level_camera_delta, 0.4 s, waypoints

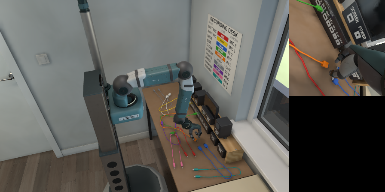R 259 1172 1030, 12 97 -23, 91 -1 42, 19, tips 15 23 125, 15 69 125, 6 44 72. Base. Camera 1219, -5 60 80, 100 9 0

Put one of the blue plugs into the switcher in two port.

R500496497500500500499t500501500i500500500m500500502 B500500500
